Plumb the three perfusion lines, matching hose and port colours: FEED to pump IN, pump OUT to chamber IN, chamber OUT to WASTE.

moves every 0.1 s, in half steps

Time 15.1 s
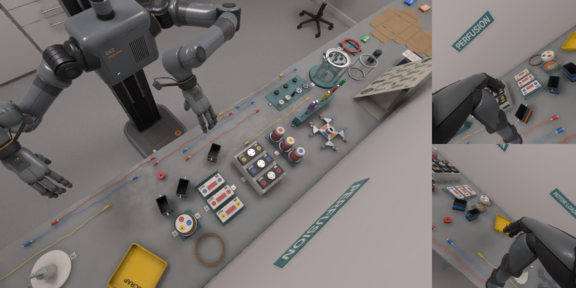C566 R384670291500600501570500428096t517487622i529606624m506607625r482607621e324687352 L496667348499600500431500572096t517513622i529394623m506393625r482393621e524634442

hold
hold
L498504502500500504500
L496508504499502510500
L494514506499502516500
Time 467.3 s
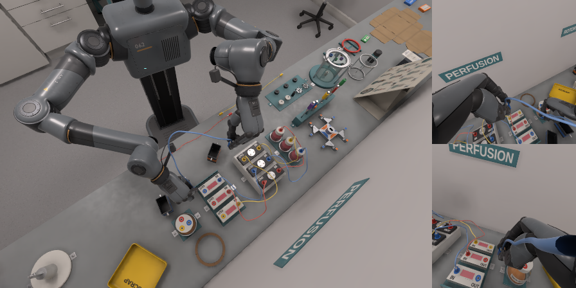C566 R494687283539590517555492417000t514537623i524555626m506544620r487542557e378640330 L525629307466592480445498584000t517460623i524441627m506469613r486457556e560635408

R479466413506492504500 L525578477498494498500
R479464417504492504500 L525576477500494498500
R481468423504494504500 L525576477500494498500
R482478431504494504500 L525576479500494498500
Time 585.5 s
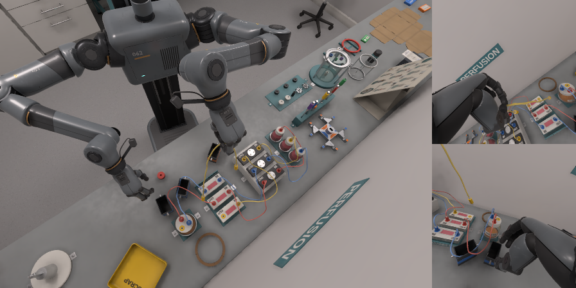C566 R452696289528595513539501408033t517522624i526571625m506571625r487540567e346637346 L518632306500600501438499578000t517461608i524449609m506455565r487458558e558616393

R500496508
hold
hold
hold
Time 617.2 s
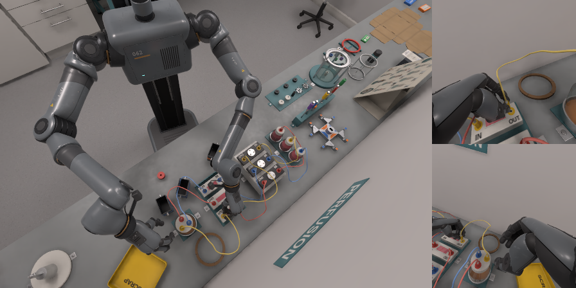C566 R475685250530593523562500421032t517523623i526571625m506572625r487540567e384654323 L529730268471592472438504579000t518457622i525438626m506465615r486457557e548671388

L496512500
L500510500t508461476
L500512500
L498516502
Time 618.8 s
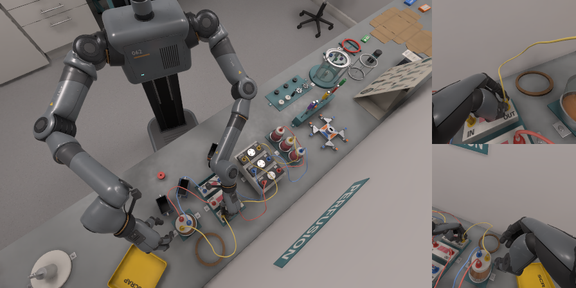C566 R474684251530593523562500421032t517523623i526571625m506572625r487540567e384654323 L527734268471591470439506579000t516452620i525434627m506464616r486457557e545675388

hold
hold
hold
hold
L506520502
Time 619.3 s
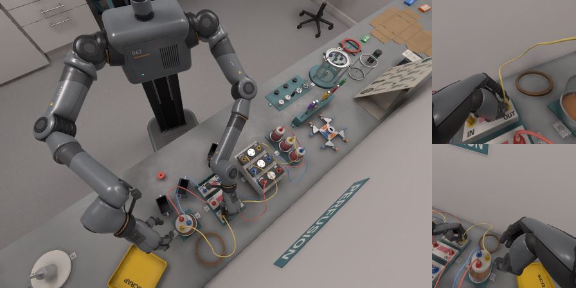C566 R474684251530593523562500421032t517523623i526571625m506572625r487540567e384654323 L527734267471591470439506579000t516452620i525434627m506464616r486457557e545675388

L506512504
L506510506
L506512508
L504520508
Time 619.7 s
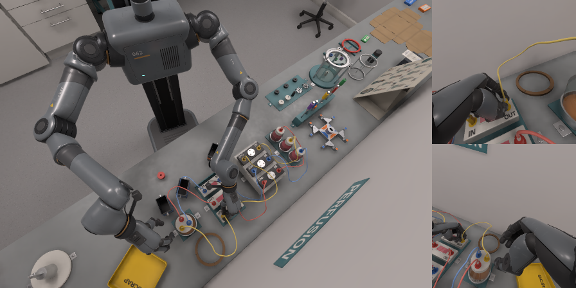C566 R474685250530593523562500421032t517523623i526571625m506572625r487540567e384654323 L527734268471591471439506579000t516452620i525434627m506464616r486457557e546674388

L504528508
L504536508
L504542506
L506542506
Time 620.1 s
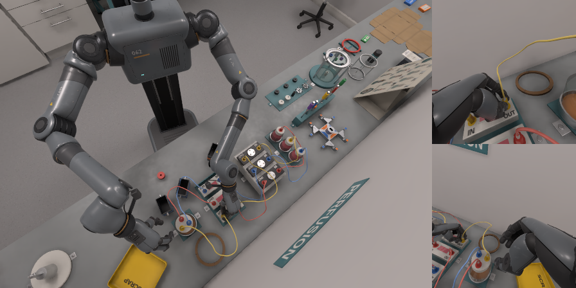C566 R474684251530593523562500421032t517523623i526571625m506572625r487540567e384654323 L527735268471591470439507579000t516451619i525433627m506463616r486457557e545676388

hold
hold
hold
hold
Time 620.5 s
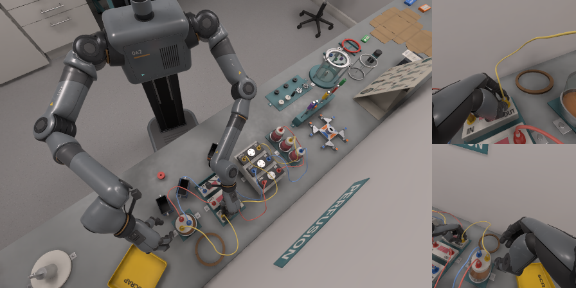C566 R474684251530593523562500421032t517523623i526571625m506572625r487540567e384654323 L527736268471591470439507579000t516450619i525433627m506463616r486457557e545676389

hold
hold
L506522504
L504512502e502492496
L502504502e504490496
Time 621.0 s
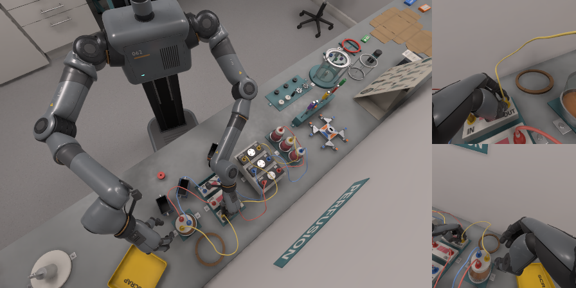C566 R474685251530593523562500421032t517523623i526571625m506572625r487540567e384654323 L527736268471591471439506579000t516451619i525433627m506463616r486457557e546675388

L500498502e502492498
L500496502e502494498
hold
hold
hold
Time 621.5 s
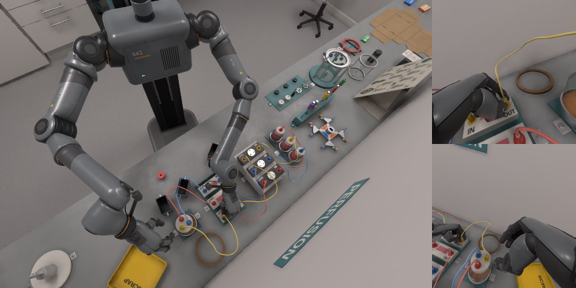C566 R475685250530593523562500421032t517523623i526571625m506572625r487540567e384654323 L527736268471592472438505579000t516451619i525433627m506463616r486457557e546674388

R493496512500502500500 Lt504480489i498521494m500504498
R483490523498504502500 Lt500499500i500501500m500501500
R468482540498506502500 Lt500501500i500499500m500499500
R454478557498510504500 L502498502t499501500i500499500m500498500
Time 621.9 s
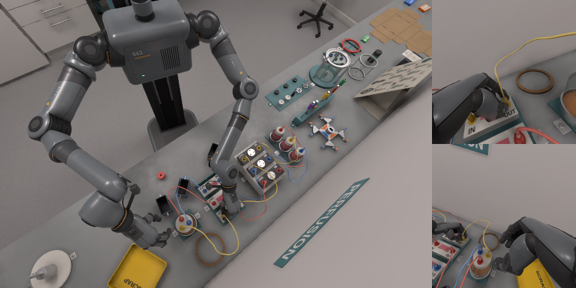C566 R471683255530593522560500420032t517523623i526571625m506572625r487540567e377653325 L527735268471592472438505579000t517453620i526430628m506463616r486457557e546674388

R444472571498512506500 L504494504t498501499i500499499m500497500
R439468578498512506500 L508488506t498502499i500499499m500496500
R439468582498514506500 L515478513t498512502i500498498m500482505r500501504
R439468582498514506500e419448555 L523466519t498520503i501496497m500475507r500501505
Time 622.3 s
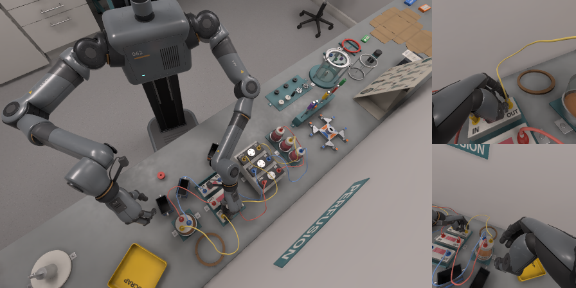C566 R458676271528595516551500414032t517523623i526571625m506572625r487540567e358648335 L529733270471592472438505579000t518453619i526427627m506460615r486457557e549673390

R437468584498514506500 L527450524t499523504i500496497m500472509r500501505
R439468580498512506500 L529436526t499517503i500499499m500480506r500501505
R448472569500510506500 L523422521i500503500r500501504e539458522
R459478556500510504500 L517414517t500504501r500501504e535452518
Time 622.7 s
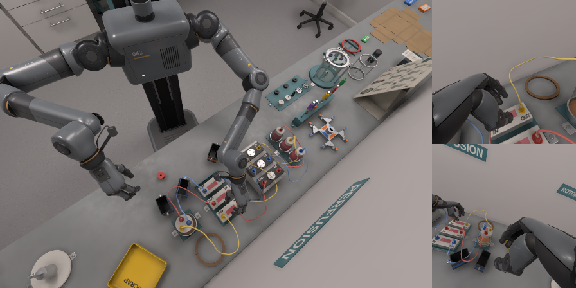C566 R445669288525596511542499409032t517523623i526571625m506572625r487540567e343632350 L535719275472592472438505579031t517475623i526426624m506431624r487459564e557667395

R474488536500506504500 L513414521500502500500m500498500e535454522
R487494519 L510420535502504498500i500501500
R494496506 L511428553504506498500
L512436569506508498500
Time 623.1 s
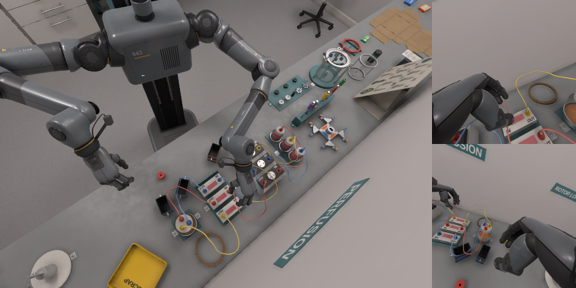C566 R441667293524597510540500408032t517523623i526571625m506572625r487540567e341621358 L537701283472592473441505580032t517477624i526428624m506429624r487459566e566657402

L513444583506510496500
L515446589506512496500
L517450591506512496500e531446580
L517450591506510496500e525436584
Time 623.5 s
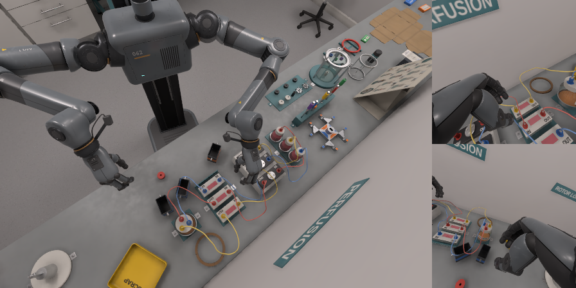C566 R441667293524597510540500408032t517523623i526571625m506572625r487540567e341621358 L541689302473594479447504585032t517477624i526428624m506429624r487459566e574647419

L515448589506510496500
L515446589506512496500
L517446589506512496500
L517448589506510496500
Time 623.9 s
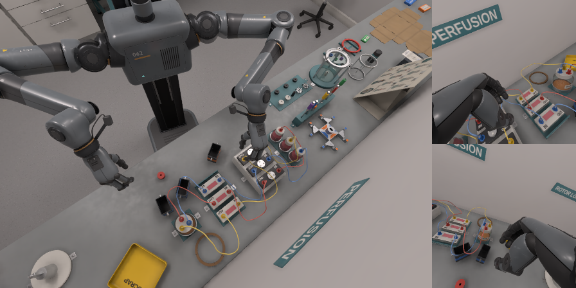C566 R441667293524597510540500408032t517523623i526571625m506572625r487540567e341622358 L544677322475596484454503589032t517477624i526428624m506429624r487459566e576632438

L515452581506510498500
L512458569506508498500
L509470549504506498500
L506482530
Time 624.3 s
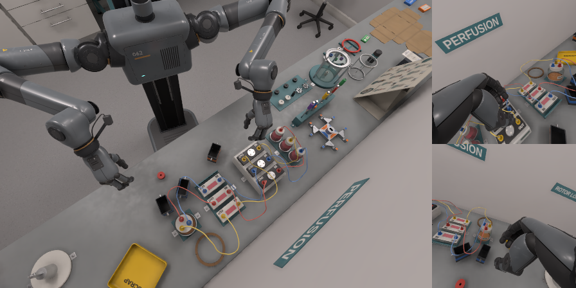C566 R441667294524597510540500408032t517523623i526571625m506572625r487540567e341622358 L547668337477597489460501592032t517477624i526428624m506429624r487459566e570619454

L505492512502502500500
L502498502
hold
L500500500
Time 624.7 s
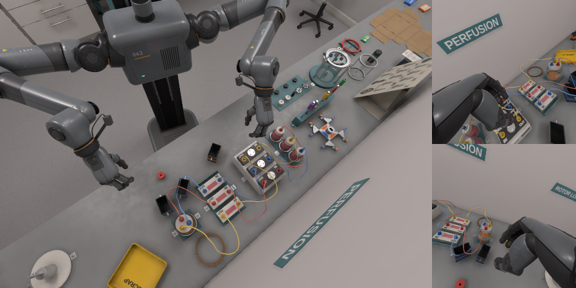C566 R441667293524597510540500408032t517523623i526571625m506572625r487540567e341622358 L547667339477597490461500592032t517477624i526428624m506429624r487459566e569617456

R500500500
R508504494 L504502498
R521508487 L508506494
R539516476502498498500 L515512489500498502500
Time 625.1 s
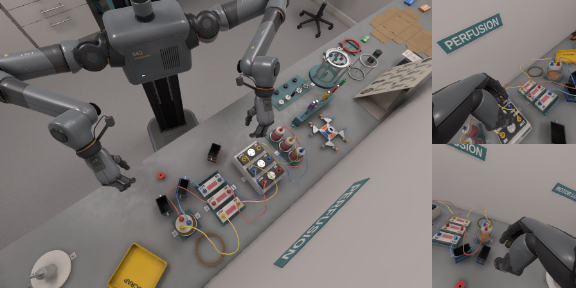C566 R443668292524597510540500408032t517523623i526571625m506572625r487540567e342628354 L548667339477597490461500592032t517477624i526428624m506429624r487459566e570617456

R556522469502496498500 L523516483500496502500
R574530472500494498500 L527518480498494502500
R583534481500494498500 L529518480498494502500
R586536497500494496500 L531520482498494502500
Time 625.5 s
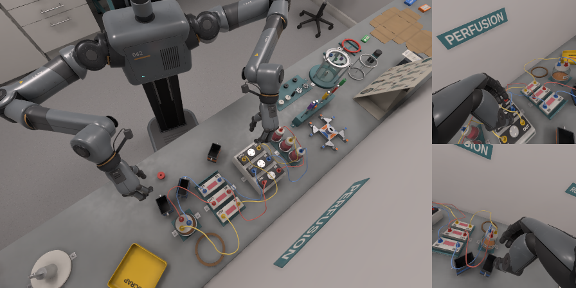C566 R458674287525596513544501410032t517523623i526571625m506572625r487540567e353645339 L553671334475596488457500590032t517477624i526428624m506429624r487459566e571621453

R587540511500494496500 L531520482498494504500
R585542517502492496500 L529522482498494504500
R585542517502492496500 L527524484498494502500
R587542511500492496500 L525526489498492502500
